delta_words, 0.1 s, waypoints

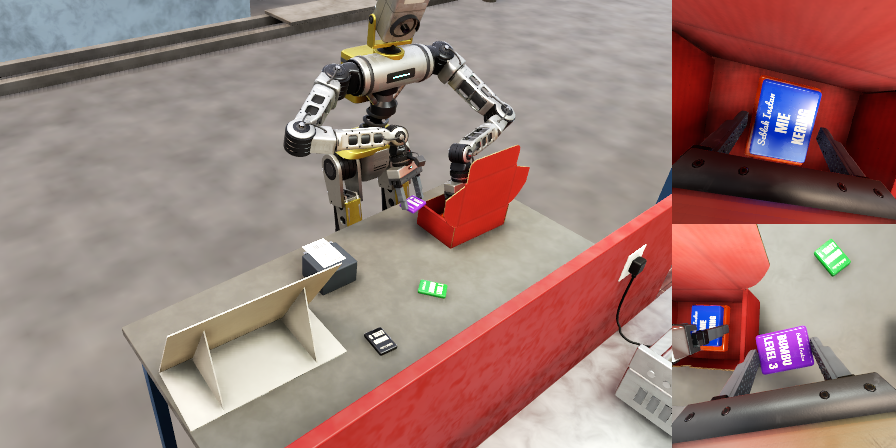R 266 966 1460, 31 91 -26, -65 0 -76, 71. L 454 1073 1549, 15 96 -22, -82 0 -57, 96. Base. Camera 1117, 2 59 81, 100 -3 0

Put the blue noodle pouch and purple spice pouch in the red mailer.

R right 0 tipaway 0 close 4 L up 30 tipaway 0 B500500500
